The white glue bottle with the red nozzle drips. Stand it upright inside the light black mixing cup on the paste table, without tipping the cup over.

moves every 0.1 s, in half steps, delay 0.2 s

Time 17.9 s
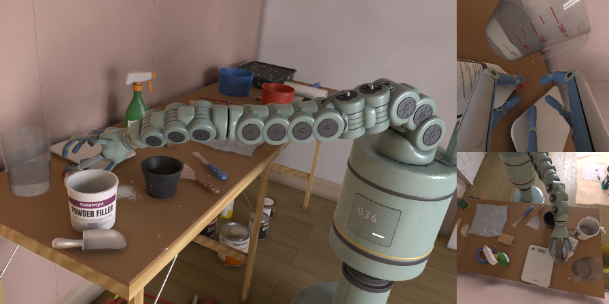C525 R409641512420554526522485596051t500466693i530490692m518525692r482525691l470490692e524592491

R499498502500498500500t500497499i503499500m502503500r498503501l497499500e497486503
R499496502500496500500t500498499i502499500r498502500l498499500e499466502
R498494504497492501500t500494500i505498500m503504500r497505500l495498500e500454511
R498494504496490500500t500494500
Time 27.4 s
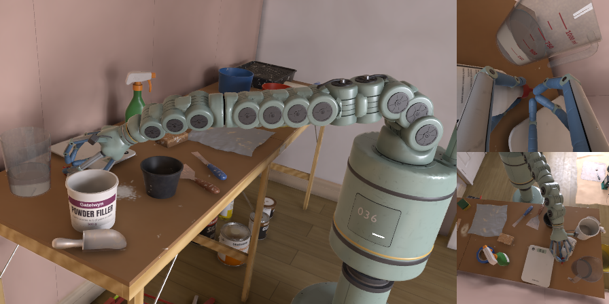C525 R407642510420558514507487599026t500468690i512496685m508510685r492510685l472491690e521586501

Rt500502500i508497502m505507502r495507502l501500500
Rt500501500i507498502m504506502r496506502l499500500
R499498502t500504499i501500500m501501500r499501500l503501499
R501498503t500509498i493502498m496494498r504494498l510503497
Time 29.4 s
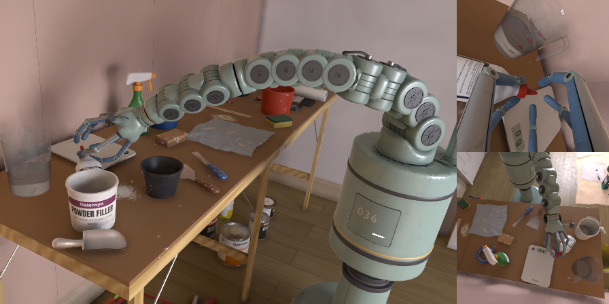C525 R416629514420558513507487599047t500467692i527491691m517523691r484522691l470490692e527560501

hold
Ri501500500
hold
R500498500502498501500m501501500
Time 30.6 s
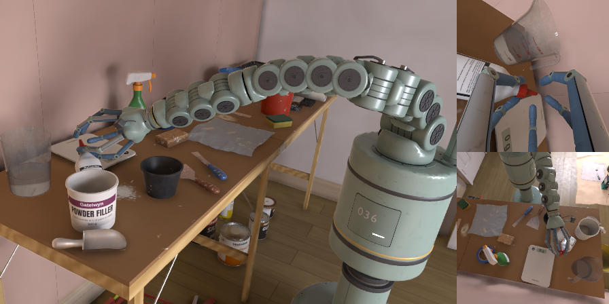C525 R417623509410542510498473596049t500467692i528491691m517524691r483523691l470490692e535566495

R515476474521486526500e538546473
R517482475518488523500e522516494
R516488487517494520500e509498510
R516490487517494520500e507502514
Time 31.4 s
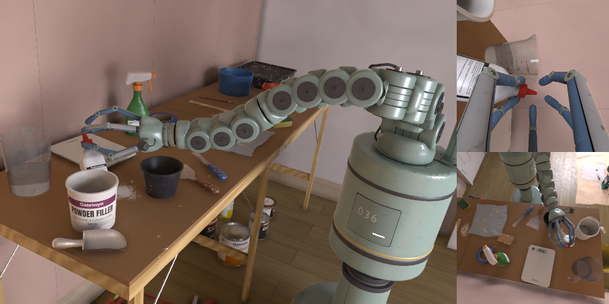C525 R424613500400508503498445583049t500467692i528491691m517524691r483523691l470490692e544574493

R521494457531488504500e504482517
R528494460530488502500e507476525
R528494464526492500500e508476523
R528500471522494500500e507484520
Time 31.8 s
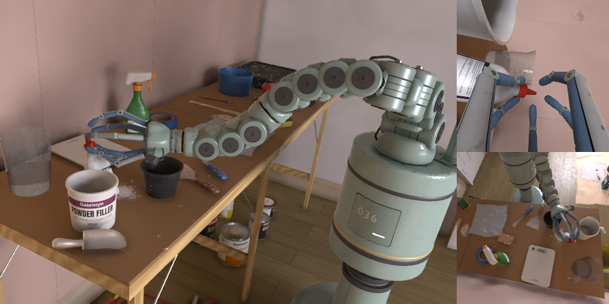C525 R430611490400504495494425566048t500468692i528491691m517524691r483523691l470490692e545571496

R524502475517496501500e504490515
R520504484513498501500e504494510
R514506487509498499500e501496507
R510506491507498499500e499496506
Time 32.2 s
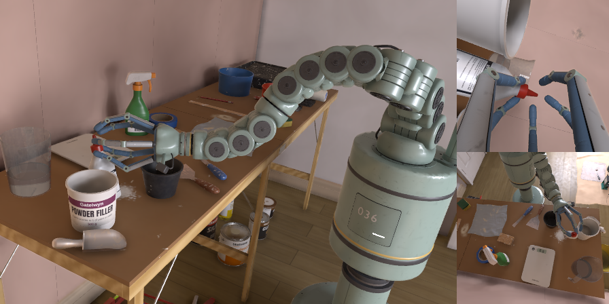C525 R435610485400503494494418557048t500468692i528491691m517524691r483523691l470490692e547569499

Rt500500499i502499500m501501500r499502500l501500499e498500504
Rt500502499i499500500m500499500r500500501l503501499
Rt500500499i501500500m501501500r499501500l501500500
Rt500502500i499500500m499499500r501499500l503501500
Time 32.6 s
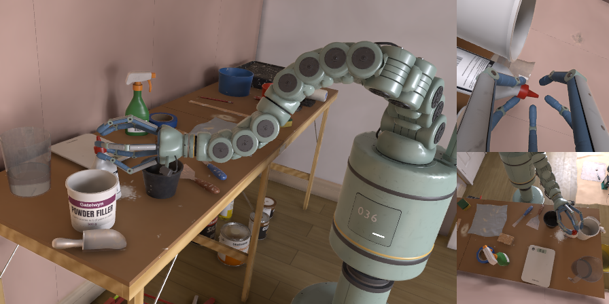C525 R436611484400504494494416555049t500469691i528491691m518524691r482524691l470490691e547568500

hold
R501506498
R505504498501500498500e494498504
R509504495503500499500e494494508
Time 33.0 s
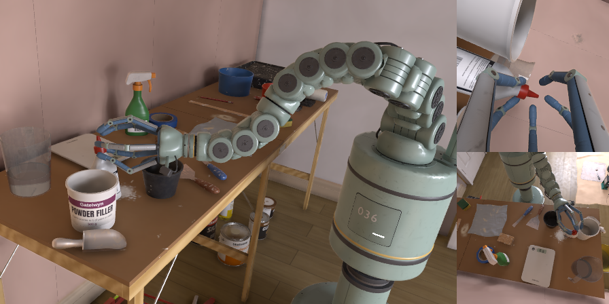C525 R436611484400504494494416555047t500469692i528491691m517523691r483523691l469490692e547568500

R513504495504500500500e497496507
R517504492504500500500t500500499i501500500m501502500r499502500l501500499e499492508
R517504492504500500500t500502499i499500500m500500499r500500501l504501499e498494506
R516506494504500500500e499494506
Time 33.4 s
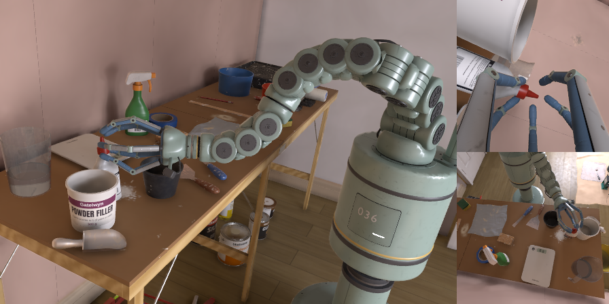C525 R439610483400503495494415552049t500468691i528491691m518524691r483524691l469490691e546566501

R515506496504500500500e498498504
R508504497e497498501
R505504498503500499500t500502500m500500501r500500499e494498498
Rt500501500i503499500m501502501r499502499l501500500
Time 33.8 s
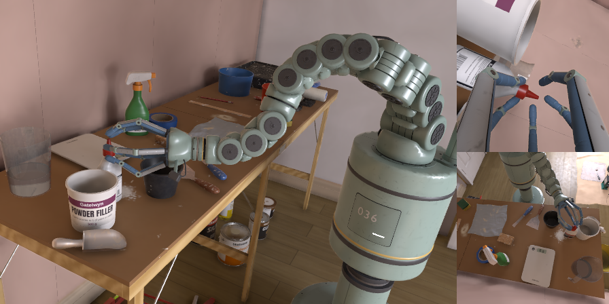C525 R442611482400503495495413549047t500468691i527491691m517523690r483523692l469490691e546565502

R500502500t500497500i506498501m503505501r496505500l497499500
R500500500t500495500i508497501m504506501r495506501l495499500
R500498500t500495500m504505500r496505500
Rt500497500i503499500l497499500
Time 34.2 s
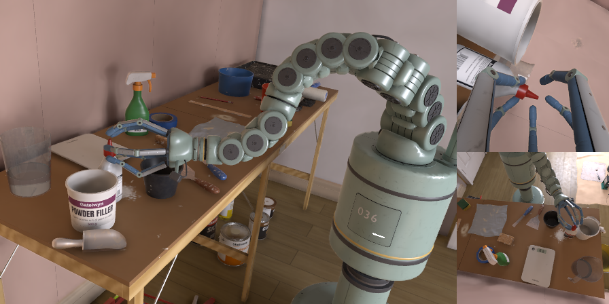C525 R442611482400504495494413549056t500465692i532489692m520527691r480528692l467489692e546565502

R499498502l499500500
hold
hold
hold
Re494494498
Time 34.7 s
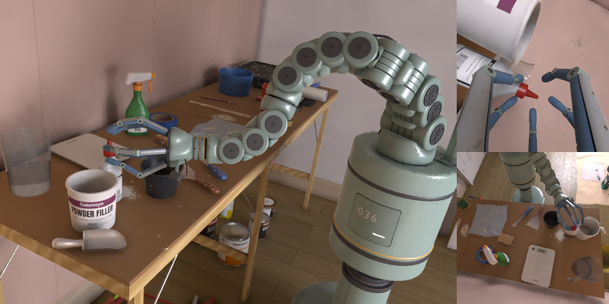C525 R442610482400504495494413549063t500462692i535489692m522530691r478530691l464488692e546564502

Re488490493
R500500500e486492487
Re487492486
R500500500e487492484
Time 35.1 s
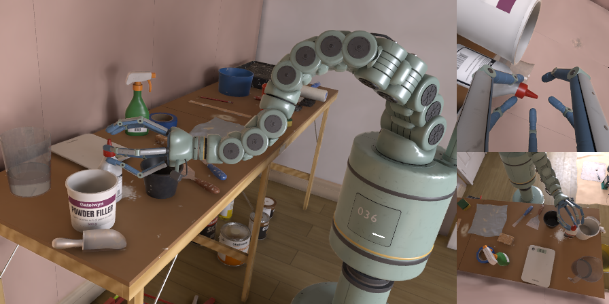C525 R442610482400504495494413549063t500462692i535488692m522530691r478530691l464488692e544563501

Re489492485
Re493490482
Re492492483
hold
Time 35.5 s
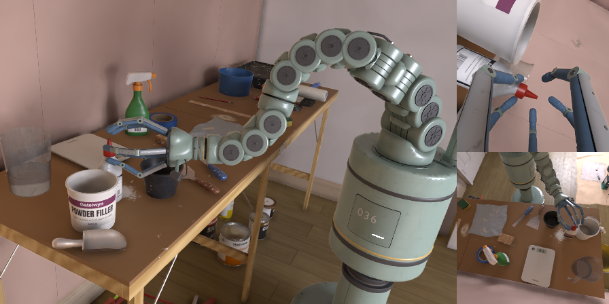C525 R442611482400504495494413549063t500462692i535488692m522530691r478530691l464488692e542561497

hold
R500500500
Re500492463
hold
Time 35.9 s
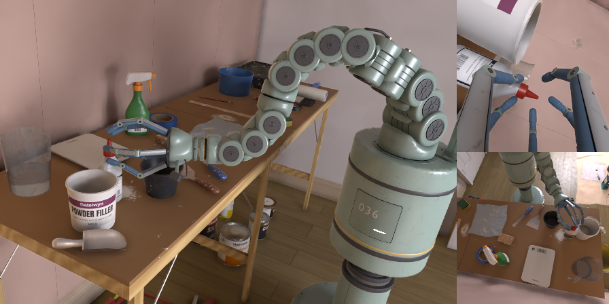C525 R442610482400504495494413549063t500462692i535488692m522530691r478530691l464488692e541560496

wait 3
R500500500499500497500
R500498500500498496500
R498496499500498489500
R497496501501500483500
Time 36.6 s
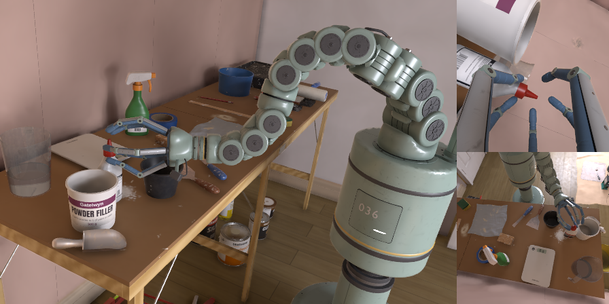C525 R442610482400505495493413549063t500462692i535488692m522530691r478530691l464488692e541559497

R497492501503500477500
R497494501504498471500
R497490501503498468500
R497494503502498464500e525424417
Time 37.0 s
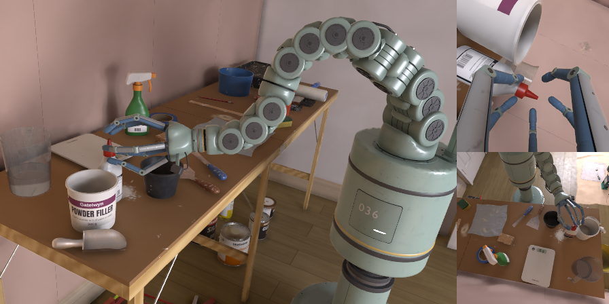C525 R442610482402521494479415547063t500462692i535488692m522530691r478530691l464488692e543549499

R495494502502498464500
R499498506504498454500
R503496512507500449500
R502506510508500447500
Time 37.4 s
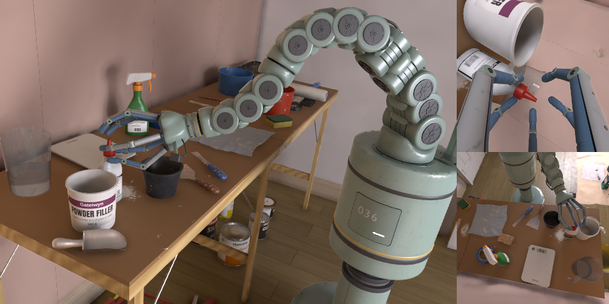C525 R440609481407535492466418546063t500462692i535488692m522530691r478530691l464488692e544537493

R499502502503498458500
R494500499500496463500t500503500i497501500m499498500r501498500l503501500
R492502499502496464500t500505500i495502500m497496500r503497500l505502500
R491502496502496466500t500505500l505502500
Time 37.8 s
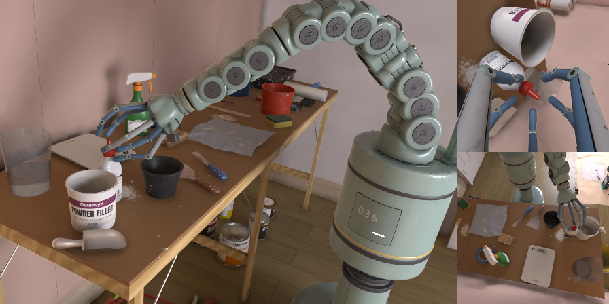C525 R441612483426567494438435543062t500463692i535489692m522530691r478530691l465489692e544530492

R490504498501498468500t500505500i495502500m497496500r503497500l505502500
R490502502502498470500t500504500m498497500r502497500
R491504501502498475500t500502500r501498500l503501500
R493504506502498481500t500508498i489504497m494491498r506491498l511504497
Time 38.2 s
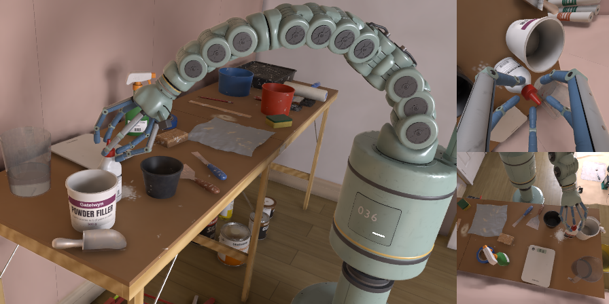C525 R441613482444583494423451541050t500470691i529491692m518525691r481526691l471491692e535535497

R495504507501500487500t500501500i498501500m499499500r501499500l502501500e472538503
R497504503501500492500i502499501l498499501
Rt500496501i506498501m503504501
R497498501i503499500r499501501l497499500
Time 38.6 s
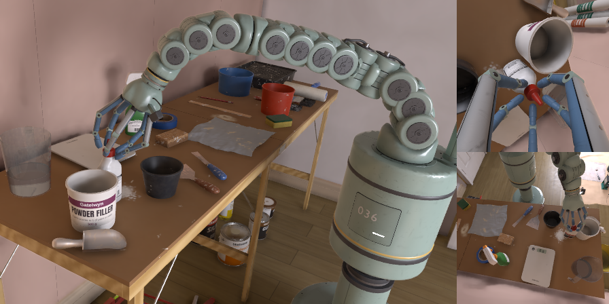C525 R441615482454589495418460540043t500473691i525492691m516522691r484523691l475492691e528543499

hold
hold
hold
hold
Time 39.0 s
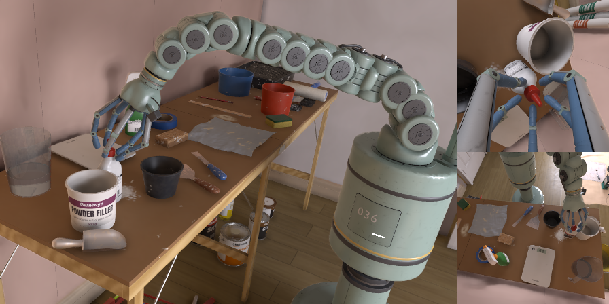C525 R441615482454589495418460540046t500471691i528491691m517524691r483524692l472491691e528544498

R500502500t500505500i496501500m498497500r503496500l504501500
hold
Rt500505500i496501500m498497500r503496500l504501500
Rt500505500i496501500m498497500r503496500l504501500
Rt500505500i496501500m498497500r503496500l504501500
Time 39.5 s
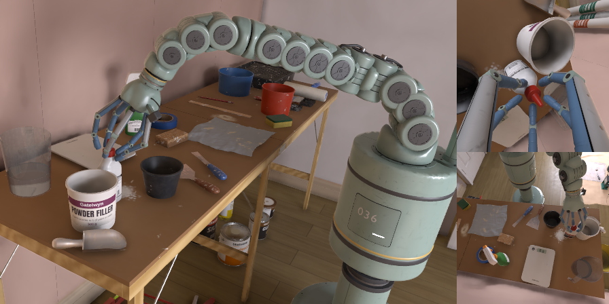C525 R441615482454589495418460540038t500475691i524492691m515521691r485520692l476492691e528544498

Rt500505500i496501500m498497500r503496500l504501500
Rt500501500i496501500m498497500r503495500l504501500
Ri496501500m500501500r501499499l504501500
Ri496501500l504501500
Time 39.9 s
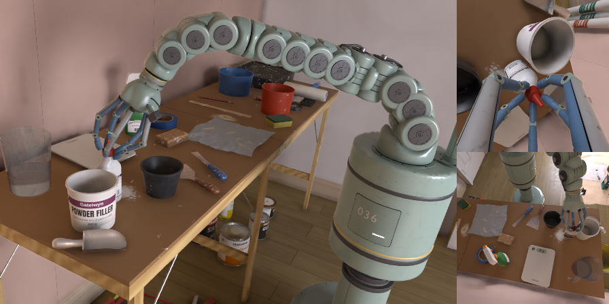C525 R441615482454589495418459540031t500480692i520494691m514519691r488517692l480494691e528544498

R500498500t500507498i493502498m495493498r506492497l507502498
R499494502t500517494i479507491m486480492r515479491l521507491
R500488504t500527488i466511482m478470484r523468482l534511482
R503482508t500529486i462512479m477469481r524466479l537512480
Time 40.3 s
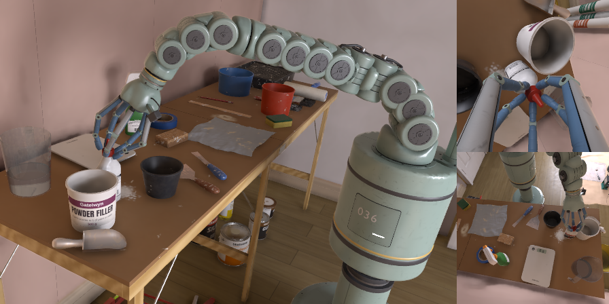C525 R441614483454589495418459540026t500482691i518494691m512517691r489515692l483495691e528544499

R505482513t500527487m478469482l535511482
R505484513
R504488510i462512479m481474486r525466478
R502492505
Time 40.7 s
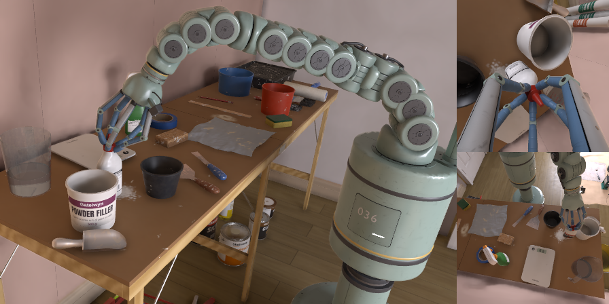C525 R442611485454589495418459540023t500483690i517494691m510514689r489515692l484495690e529540500

R500496504
hold
hold
hold
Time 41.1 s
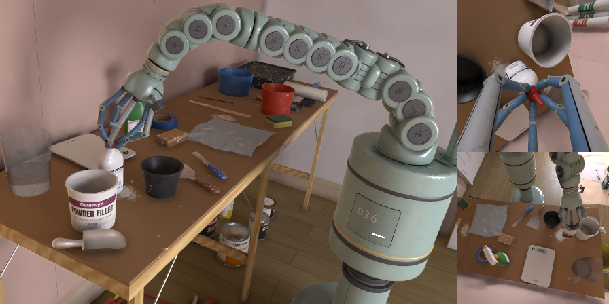C525 R442610486454589495418459540023t500484690i517494691m510514689r489515692l484495690e529539501

R503494499
R502490501
R504480502t500525489i461512479r525465477l534510483
R506472502
R510460502
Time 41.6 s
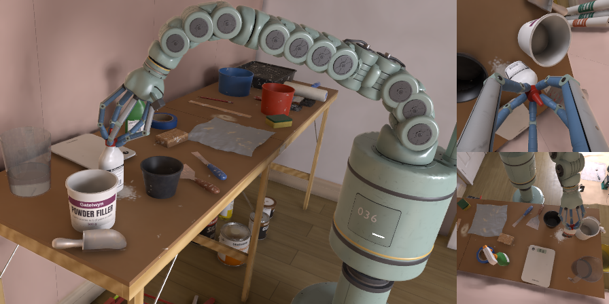C525 R442608486454589495418459540023t500483690i517494691m510514689r489515692l484495690e530538501

R509454504
R509448504i461511479m482474487r525464477l534510483
R510446507499500497500
R519452510i461511479m482474487r525464477l534510483
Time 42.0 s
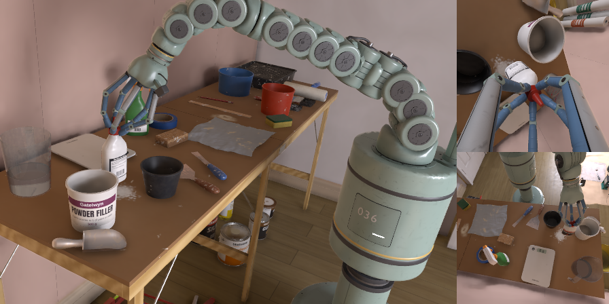C525 R444598487454588495418459540023t500483690i517494691m510514689r489515692l484495690e532533501

R523458517499500497500i461511479m482474487r525464477l534510483
R535464519499500497500i461511478m482474487r525464476l534510483
R541480522i461511478m482474487r525464476l534509483
R546484524499500497500i461511478m482474487r525464476l534509483
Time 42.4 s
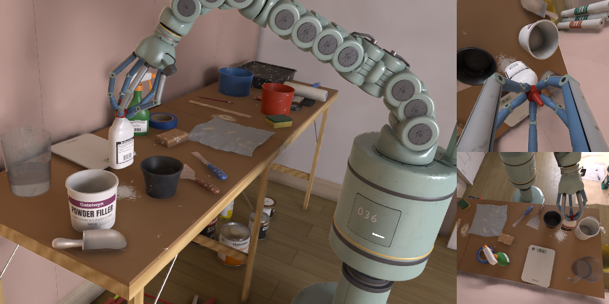C525 R450590490456589494417461540023t500484690i517494691m510514689r489515692l484495690e536524503

R549492523i461511478m482475487r525464476l534509483
R546498524499500497500i460511478r525464476l534509483
R547498522499500497500i460511478r525464476l534509483
R544498523i460511478m483475488r525464476l534509483
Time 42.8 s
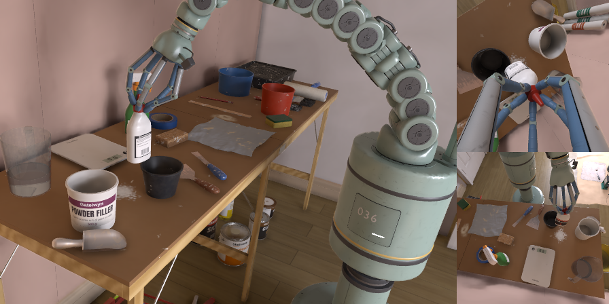C525 R460588495456590493417463541023t500484690i517494691m510514689r489515692l484495690e546512505

R543500521500500496500i460511478m483475488r525463476l534509483
R536496518i460511478m483475488r525463475l534509483
R527498514i460511478m483475488r525463475l534509483
R520502509i460511478m483475488r525463475l534509483
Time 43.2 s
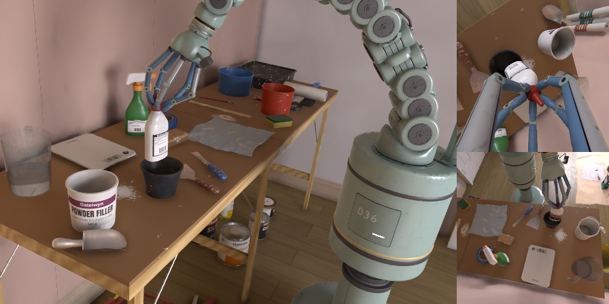C525 R469587499458590493416464541023t500484690i517494691m510514689r489515692l484495690e553506506

R510498507i460511478m483475488r525463475l534509483
R503496503501500498500i460511478m483475488r525463475l534509483
Ri460510477m483475488r525463475l534508483
Ri460510477m483475488r525463475l534508483
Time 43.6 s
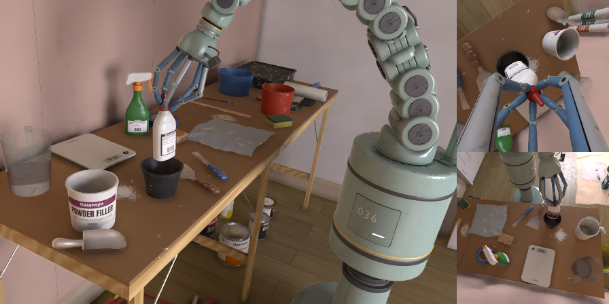C525 R472588501459591493416465541023t500484690i517494691m510514689r489515692l484495690e555504507

Ri460510477m483475488r525463475l534508483
R500500500i460510478m483475489r525463475l534508484
R500506500499500502500i460510478m483475489r525463475l534508484
R500516500i460510478m483475489r525463475l534508484
R498532499500500504500i459510478m483475489r525462475l534508484
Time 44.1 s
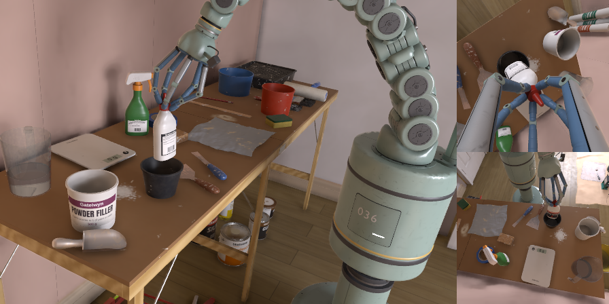C525 R472589501458591493416465541023t500484690i518494691m510514689r489515692l485495690e555505507

R498548499499500506500i459510477m483475488r525462474l534508483
R506560501499500506500i459510477m483475488r525462474l534508483
R506562501t500524490i459510477m484475488r525462474l534508484e498524488
R504564500501500503500i459510477m484475488r525462474l534508484e491528490
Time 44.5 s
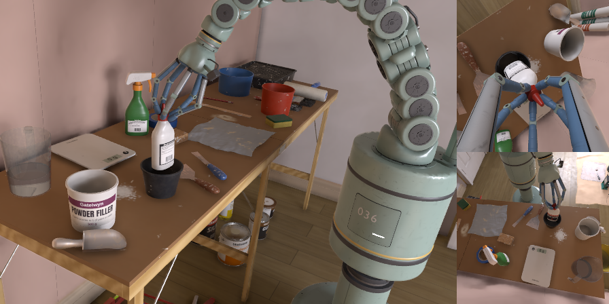C525 R471598501455589492417462541023t500484690i517494691m510514690r489515692l485495690e555507507

R501560503i459510477m484475488r525462474l533508484
R503546499i459510477m484475488r525462474l533508484
R498528499i459510477m484475488r525462474l533508484
R501520498i459510477m484475489r525462474l534507484
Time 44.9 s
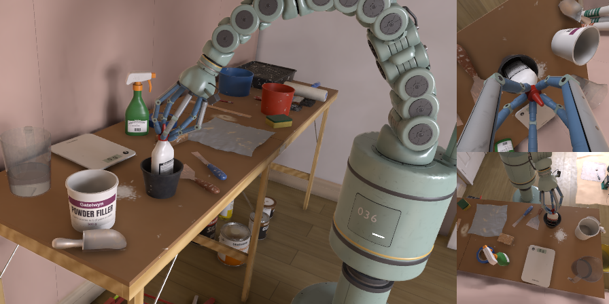C525 R472610501454589493418461541023t500484690i517494691m510514690r489515692l485495690e553513506

R503516499i459510477m484475489r525462474l534507484
Ri459510477m484475489r525462474l533507484
R500502500i459510477m484475489r525461474l533507484
Ri459510477m484476489r525461473l533507484
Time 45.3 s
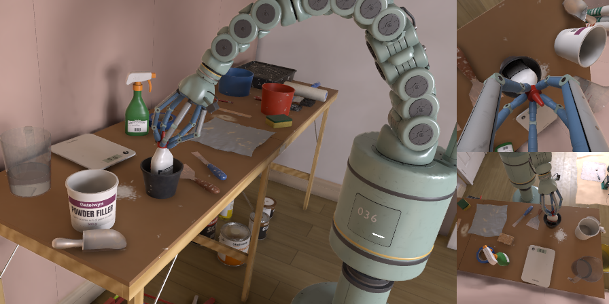C525 R472613501454588493418460541023t500484690i518494691m510514690r489515692l485495690e552515506

Ri459510477m484476489r525461473l533507484
Rt500518493i468508484m488481492r520470482l526506489
Rt500506498i489503496m496493498r507489495l509502497
R500504500t500499500i501500500m500500501r500501500l499500500
Rt500499500i501500500m501501500r499501500l499500500
Rt500499500i501500500m501502501r499501500l499500500
Rt500498499i501500499m502502500r499501499l498499499
Rt500494500i505498499m504505501r496505499l494498500
Rt500491501i507498500m507509502r495506500l491497501
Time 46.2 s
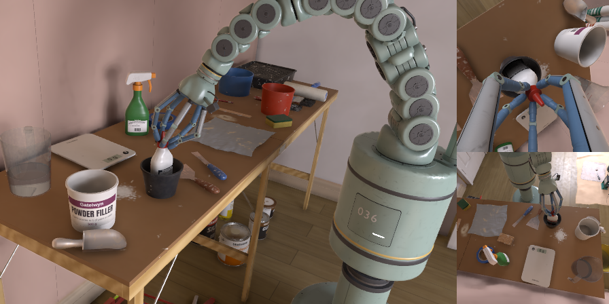C525 R472613501454588493418460541028t500481691i520493692m512516690r487517692l482494691e552515506

Rm507510502r496505500
Rm506508501
R500498500t500497500i503499500r499502500l497499500
R500492500t500492500i508498500m503505500r496506500l492497500
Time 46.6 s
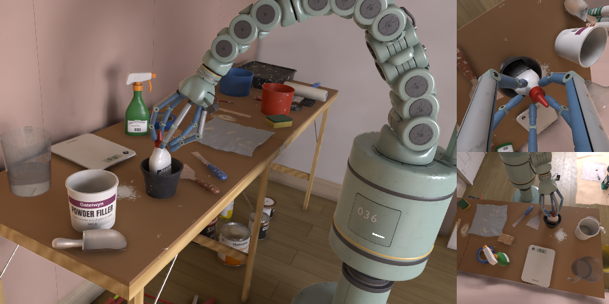C525 R472614501454589493418460541048t500472691i527491692m519527691r483523691l474491691e552515506

R500486500t500487500i512496500m505507500r493510500l487496500
R502472501t500484500i515495500m508511500r490513500l484495500
R504458502t500483500i516495500m509513500r490514500l484495500
R509444499t500485500i515495500m509512500r491513500l485495500
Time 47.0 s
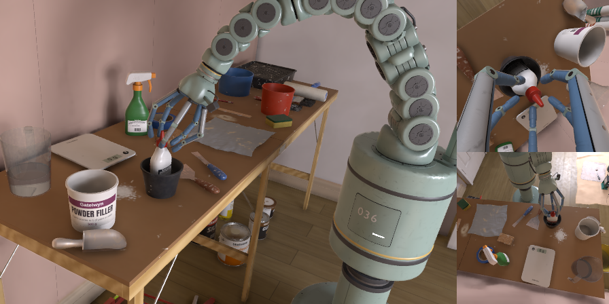C525 R472611501454588493418460541071t500459691i539487692m525535691r476533692l461487692e553513506

R517438501m505506500
R534444502
R551456502
R552468500
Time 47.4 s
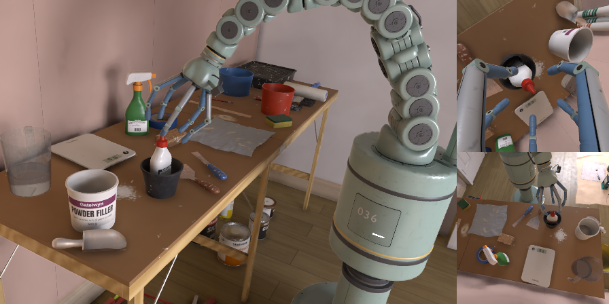C525 R475600501454588493418460541100t500444691i553483692m533546691r467545692l447483692e560505505

R545480502
R530486502
R519494502
R506498501
